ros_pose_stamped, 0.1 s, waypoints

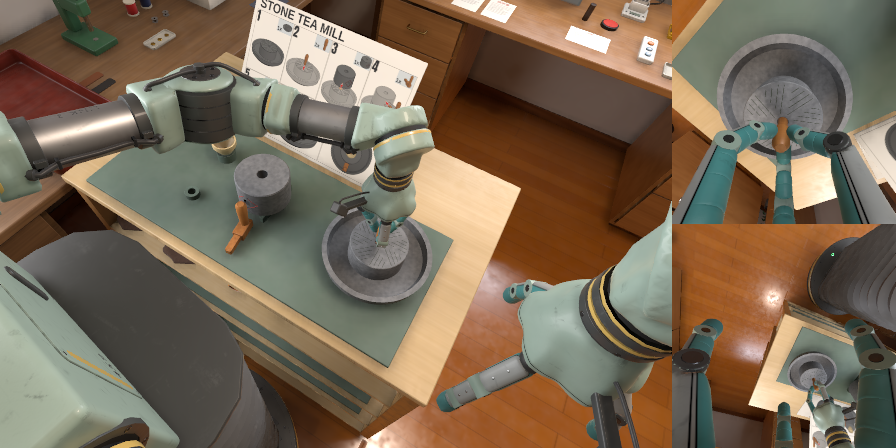R 360 -355 1126, 0 0 -100, 0 100 0, 142, tips 0 -82 147, 71 41 147, -71 41 147. L 540 -101 901, 3 -5 -100, -5 100 -5, 14, tips 0 12 146, 15 -8 146, -13 -8 146. Base. Camera 156 -251 1525, 45 30 -84, 63 -77 7
right_pose: {position: {x: 0.3601, y: -0.3551, z: 1.1265}, orientation: {x: 0.000, y: -1.000, z: -0.001, w: 0.001}}
right_gripper: {position: 0.1421}
right_thumb: {thumb_x: 0.0000, thumb_y: -0.0818, thumb_z: 0.1467}
right_index: {index_x: 0.0707, index_y: 0.0408, index_z: 0.1467}
right_middle: {middle_x: -0.0707, middle_y: 0.0408, middle_z: 0.1467}
left_pose: {position: {x: 0.5405, y: -0.1005, z: 0.9010}, orientation: {x: -0.025, y: 0.999, z: -0.026, w: 0.012}}
left_gripper: {position: 0.0136}
left_thumb: {thumb_x: 0.0000, thumb_y: 0.0120, thumb_z: 0.1461}
left_index: {index_x: 0.0148, index_y: -0.0085, index_z: 0.1458}
left_middle: {middle_x: -0.0131, middle_y: -0.0078, middle_z: 0.1463}
base: {forward: 0.0000, left: 0.0000, turn_left: 0.000}

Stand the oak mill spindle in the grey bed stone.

right_pose: {position: {x: 0.3600, y: -0.3546, z: 1.1266}, orientation: {x: 0.000, y: -1.000, z: 0.000, w: 0.000}}
left_pose: {position: {x: 0.5401, y: -0.1003, z: 0.8945}, orientation: {x: -0.025, y: 0.999, z: -0.026, w: 0.012}}
left_gripper: {position: 0.0000}
left_thumb: {thumb_x: 0.0000, thumb_y: -0.0013, thumb_z: 0.1386}
left_index: {index_x: -0.0030, index_y: 0.0014, index_z: 0.1356}
left_middle: {middle_x: 0.0067, middle_y: 0.0024, middle_z: 0.1343}
base: {forward: 0.0009, left: -0.0008, turn_left: 0.000}
